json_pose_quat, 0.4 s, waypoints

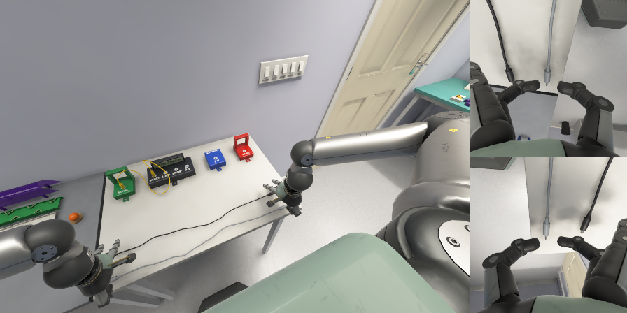R 359 -350 834, 13 -11 -99, 98 14 11, 26, tips 0 -23 129, 23 103 129, 0 21 131, -23 101 131. L 357 289 830, 10 16 -98, -100 0 -10, 26, tips 0 23 129, 23 -103 129, 0 -21 130, -23 -103 129. Base. Camera 126 -32 1479, 63 -27 -73, -39 -92 0
{"right": {"position": [0.359, -0.350, 0.834], "rotation": [0.084, 0.656, 0.750, -0.001], "gripper": 0.026, "thumb": [0.000, -0.023, 0.129], "index": [0.023, 0.103, 0.129], "middle": [0.000, 0.021, 0.131], "ring": [-0.023, 0.101, 0.131]}, "left": {"position": [0.357, 0.289, 0.830], "rotation": [0.091, -0.705, 0.703, 0.020], "gripper": 0.026, "thumb": [0.000, 0.023, 0.129], "index": [0.023, -0.103, 0.129], "middle": [0.000, -0.021, 0.130], "ring": [-0.023, -0.103, 0.129]}, "base": [0.000, 0.000, 0.000]}

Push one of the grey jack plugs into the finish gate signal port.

{"right": {"position": [0.360, -0.342, 0.804], "rotation": [0.088, 0.705, 0.703, -0.010], "index": [0.023, 0.102, 0.130], "ring": [-0.023, 0.103, 0.129]}, "left": {"position": [0.362, 0.281, 0.801], "rotation": [0.090, -0.701, 0.707, 0.020], "thumb": [0.000, 0.022, 0.129], "index": [0.023, -0.102, 0.130]}}
